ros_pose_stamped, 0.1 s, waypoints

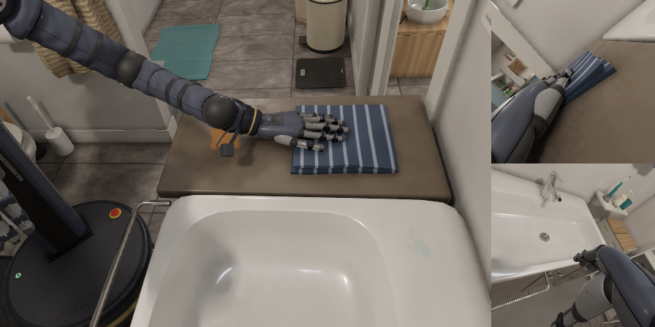R 553 100 1092, 0 0 -100, 100 0 0, 96, tips 15 -12 123, 21 106 124, 4 106 125, -13 107 122, -28 104 102. L 563 603 792, 34 34 -88, -62 -63 -48, 29, tips 55 -104 74, 26 -143 98, 4 -153 102, -18 -145 97, -40 -122 86. Camera 980 195 1434, -58 34 -74, 61 78 -12
right_pose: {position: {x: 0.5525, y: 0.0996, z: 1.0924}, orientation: {x: 0.707, y: 0.707, z: 0.002, w: 0.000}}
right_gripper: {position: 0.0960}
right_thumb: {thumb_x: 0.0149, thumb_y: -0.0120, thumb_z: 0.1231}
right_index: {index_x: 0.0211, index_y: 0.1056, index_z: 0.1242}
right_middle: {middle_x: 0.0039, middle_y: 0.1063, middle_z: 0.1253}
right_ring: {ring_x: -0.0126, ring_y: 0.1067, ring_z: 0.1216}
right_little: {little_x: -0.0282, little_y: 0.1043, little_z: 0.1022}
left_pose: {position: {x: 0.5627, y: 0.6027, z: 0.7918}, orientation: {x: -0.897, y: 0.367, z: -0.095, w: 0.227}}
left_gripper: {position: 0.0285}
left_thumb: {thumb_x: 0.0551, thumb_y: -0.1042, thumb_z: 0.0740}
left_index: {index_x: 0.0260, index_y: -0.1427, index_z: 0.0982}
left_middle: {middle_x: 0.0038, middle_y: -0.1528, middle_z: 0.1023}
left_ring: {ring_x: -0.0175, ring_y: -0.1445, ring_z: 0.0975}
left_little: {little_x: -0.0397, little_y: -0.1224, little_z: 0.0861}

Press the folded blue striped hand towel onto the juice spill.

right_pose: {position: {x: 0.5530, y: 0.1010, z: 1.0921}, orientation: {x: 0.708, y: 0.707, z: 0.001, w: 0.001}}
left_pose: {position: {x: 0.5634, y: 0.6025, z: 0.7923}, orientation: {x: -0.898, y: 0.369, z: -0.092, w: 0.222}}
left_thumb: {thumb_x: 0.0551, thumb_y: -0.1038, thumb_z: 0.0743}
left_index: {index_x: 0.0268, index_y: -0.1439, index_z: 0.0945}
left_middle: {middle_x: 0.0039, middle_y: -0.1529, middle_z: 0.1023}
left_ring: {ring_x: -0.0173, ring_y: -0.1443, ring_z: 0.0976}
left_little: {little_x: -0.0402, little_y: -0.1248, little_z: 0.0829}
